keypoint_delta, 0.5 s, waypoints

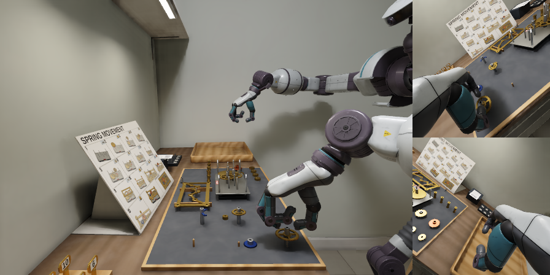R 186 143 1318, 0 100 1, -100 0 -7, 19, tips 24 31 133, 25 86 135, 9 54 93. L 176 304 528, 0 100 0, 98 0 -19, 13, tips 24 -34 133, 26 -82 135, 9 -54 93. Base. Camera 357, 0 16 99, 100 3 0

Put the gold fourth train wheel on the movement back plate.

R500500500505500500496500500t500500500i500500500m500500500 L501511500490500501508500498t500495500i501510500m500500500 B500500500
